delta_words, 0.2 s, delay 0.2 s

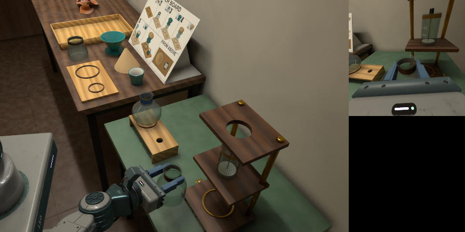R 27 621 458, 76 18 62, 63 -1 -78, 46. Base. Camera 1507, 3 67 74, 100 -5 0

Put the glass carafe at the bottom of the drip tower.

R right 21 down 21 near 58 cw 11 close 10
